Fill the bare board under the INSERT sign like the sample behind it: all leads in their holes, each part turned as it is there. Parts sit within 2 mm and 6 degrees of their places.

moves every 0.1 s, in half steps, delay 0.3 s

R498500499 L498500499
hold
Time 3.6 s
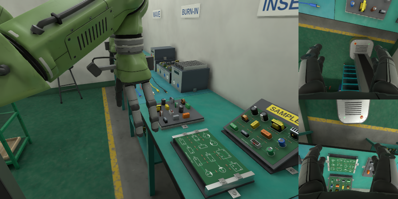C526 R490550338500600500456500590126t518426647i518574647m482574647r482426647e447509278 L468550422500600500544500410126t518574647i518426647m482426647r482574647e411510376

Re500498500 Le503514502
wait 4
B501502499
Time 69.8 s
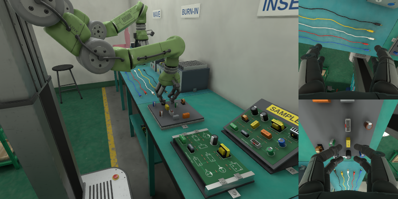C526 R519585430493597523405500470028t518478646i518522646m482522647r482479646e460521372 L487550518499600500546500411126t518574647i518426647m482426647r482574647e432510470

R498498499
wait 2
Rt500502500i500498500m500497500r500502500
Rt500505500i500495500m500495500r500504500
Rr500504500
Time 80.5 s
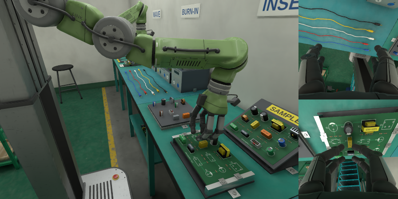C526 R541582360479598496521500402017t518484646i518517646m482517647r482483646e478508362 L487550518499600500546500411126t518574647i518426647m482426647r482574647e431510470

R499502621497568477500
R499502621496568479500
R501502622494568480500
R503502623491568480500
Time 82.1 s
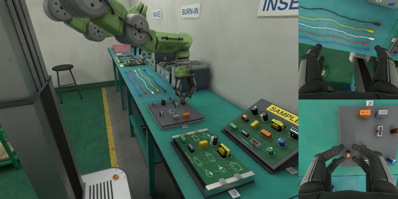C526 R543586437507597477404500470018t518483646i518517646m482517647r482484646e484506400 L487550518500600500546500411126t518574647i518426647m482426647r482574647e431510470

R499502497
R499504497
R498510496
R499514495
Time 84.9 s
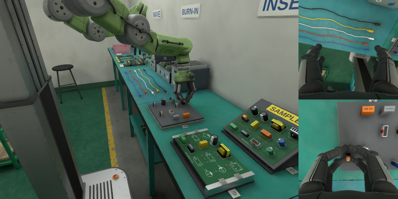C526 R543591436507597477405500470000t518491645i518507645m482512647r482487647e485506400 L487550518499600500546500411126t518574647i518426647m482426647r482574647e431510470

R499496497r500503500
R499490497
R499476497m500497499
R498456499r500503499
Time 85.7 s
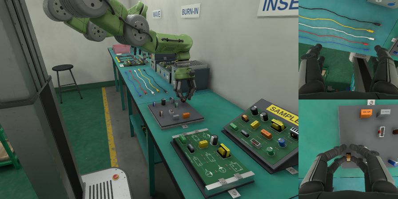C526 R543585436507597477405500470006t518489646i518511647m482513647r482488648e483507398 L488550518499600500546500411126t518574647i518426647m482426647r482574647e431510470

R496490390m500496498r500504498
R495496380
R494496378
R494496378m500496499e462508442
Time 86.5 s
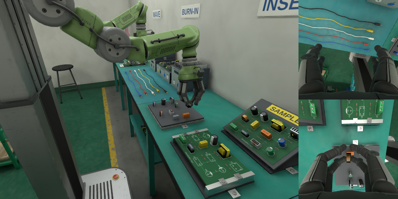C526 R542577400507597478405500470006t518489646i518511647m482512646r482488647e470514376 L487550518499600500546500411126t518574647i518426647m482426647r482574647e431510470

R496506397
R495520427
R496532456
R498540480498500499500m500494498r500505498
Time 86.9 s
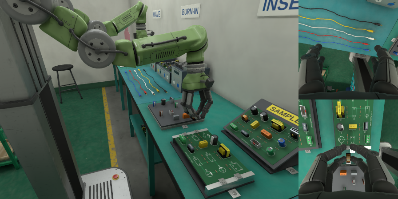C526 R542576371507597478405500470006t518489646i518511647m482512647r482488647e462516366 L487550518500600500546500411126t518574647i518426647m482426647r482574647e432510470

R499534495
R497520501r500506498
R499508502
hold
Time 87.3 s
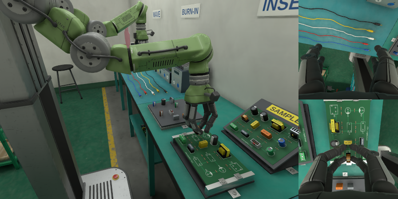C526 R542583363507597477405500470006t518489646i518511647m482512647r482488647e461517364 L488550518499600500546500411126t518574647i518426647m482426647r482574647e432510470

R498500499
hold
hold
Rm500494497
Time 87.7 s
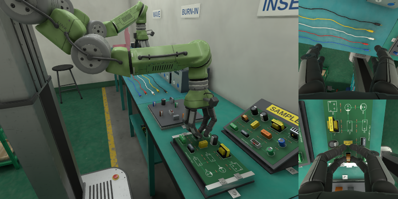C526 R542586363507597477405500470006t518489646i518511647m482512647r482488647e461518364 L488550518499600500546500411126t518574647i518426647m482426647r482574647e431510470

hold
Rr500507498
Rm500494498
hold
hold
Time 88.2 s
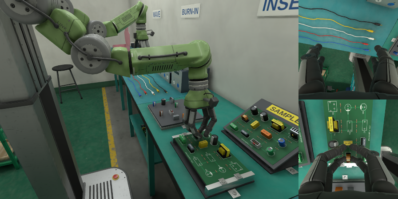C526 R542586363507597477405500470006t518489646i518511647m482512646r482488647e461518364 L488550518499600500546500411126t518574647i518426647m482426647r482574647e432510470

Rm500493498
hold
R497498501
hold
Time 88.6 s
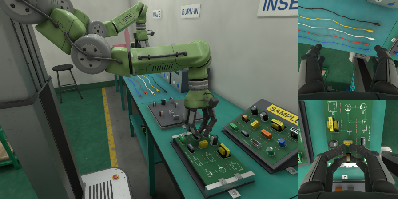C526 R542586363507597477405500470006t518489646i518511647m482512647r482489647e461518364 L488550518499600500546500411126t518574647i518426647m482426647r482574647e431510470

hold
Rm500492497r500507497
hold
hold
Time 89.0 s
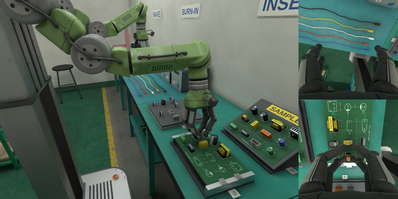C526 R542586363507597477405500470006t518489646i518511647m482512647r482488647e461518364 L488550518499600500546500411126t518574647i518426647m482426647r482574647e432510470

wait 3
R500500500
R500502500500498500500
R498504499m500492496
R498506499
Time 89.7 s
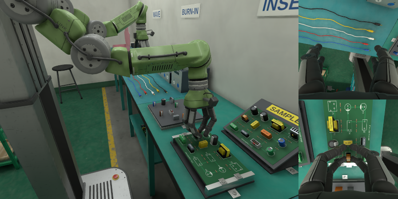C526 R542586363507597477405500470006t518489646i518511647m482512647r482488647e461518365 L488550518499600500546500411126t518574647i518426647m482426647r482574647e432510470

R498506499r500508497
R497506501m500492497
R497506501
R498506499
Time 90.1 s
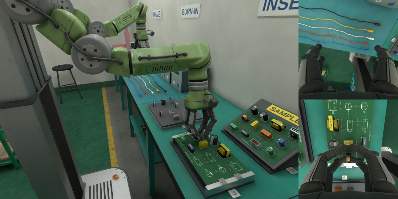C526 R542587363507597477405500469006t518489646i518511647m482511646r482488647e461518365 L488550518499600500546500411126t518574647i518426647m482426647r482574647e431510470

R498504499
hold
hold
Rm500491497
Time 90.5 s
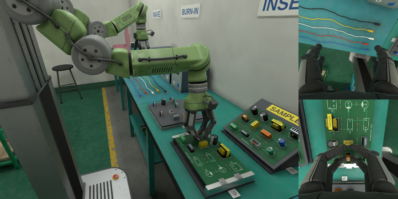C526 R542588363507597477405500469006t518489646i518511647m482512646r482488647e461519365 L488550518499600500546500411126t518574647i518426647m482426647r482574647e431510470

hold
hold
Rt500494500i500506500m500497498r500502497
Rm500498498r500501497
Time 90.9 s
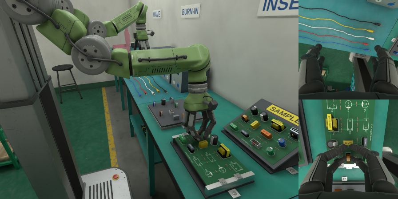C526 R542588363507597477405500469006t518489646i518511647m482511646r482488647e461519365 L487550518499600500546500411126t518574647i518426647m482426647r482574647e432510470

Rt500496500m500499498r500500497
Rm500500498
Rm500501499r500500499
Rm500502500r500500501
Rm500502501r500499501
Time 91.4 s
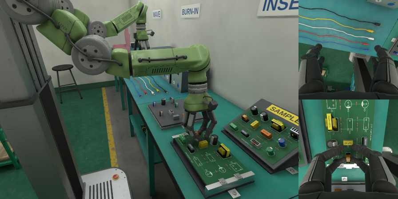C526 R542589363507597477405500469017t518483646i518516647m482512645r482487644e461519365 L488550518499600500546500411126t518574647i518426647m482426647r482574647e432510470

Rm500503501r500498502
Rm500503502r500497502
Rm500502501
hold
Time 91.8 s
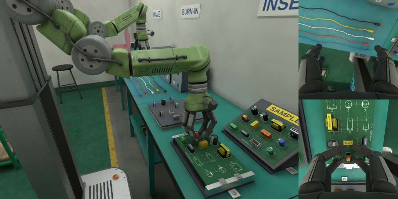C526 R542588363507597477405500469018t518483646i518517647m482515646r482485646e461519365 L487550518499600500546500411126t518574647i518426647m482426647r482574647e431510470

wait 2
R498492499
R498484499
R496472502
R494464510504500500500
R486470536510500503500
R478484564516500505500
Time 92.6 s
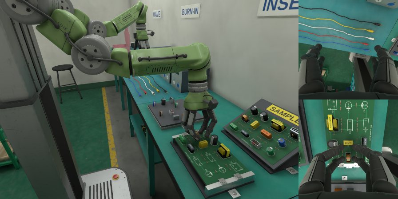C526 R542586363507597477405500469018t518483646i518517647m482516646r482483647e461518365 L488550518499600500546500411126t518574647i518426647m482426647r482574647e432510470

R470494589524500507500
R463500604527502509500
R461504612529502510500
R461504612532500510500
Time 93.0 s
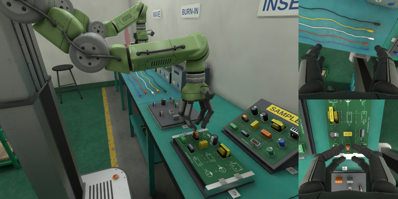C526 R538581374505599486405501469018t518483646i518517647m482516646r482483647e459517365 L487550518499600500546500411126t518574647i518426647m482426647r482574647e432510470

R462504613533500508500
R463508608530500509500
R470512589525502508500
R477516565520502505500
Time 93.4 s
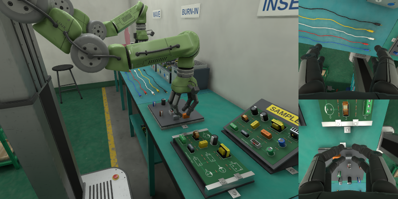C526 R530582398498600506405500470018t518483646i518517647m482516646r482483647e458518367 L488550518499600500546500411126t518574647i518426647m482426647r482574647e432510470

R486514536512500503500
R493510512
hold
hold
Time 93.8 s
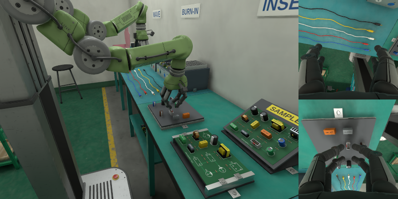C526 R523585416493597522404500470018t518483646i518517647m482516646r482483647e458520369 L488550518499600500546500411126t518574647i518426647m482426647r482574647e432510470

hold
R499502502
R499506502500502500500
R499516502
